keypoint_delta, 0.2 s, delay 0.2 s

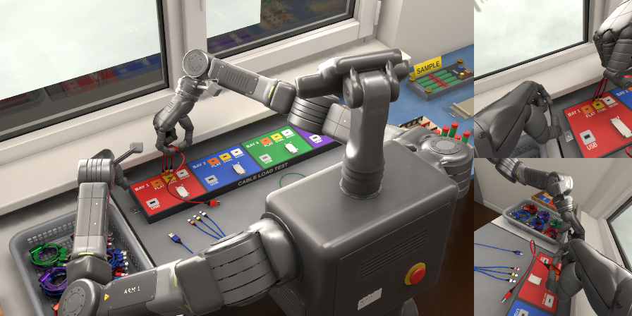R -144 1001 1143, 11 97 -22, -86 -1 -50, 2, tips 18 34 107, 20 58 108, 6 45 63, -10 43 56, -22 42 51. L -280 1056 1111, 29 90 31, 51 13 -85, 13, tips 17 -27 106, 17 -67 108, 6 -43 75, -10 -40 66, -22 -39 60. Base. Camera 1160, 0 67 75, 100 0 0

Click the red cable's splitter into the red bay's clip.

R501519502496500495504500500t500507496i501492495m500500500r500499500l501499500 L500500500502500496498499503t500500500i500500500m500500500r500500500l500500500 B500500500
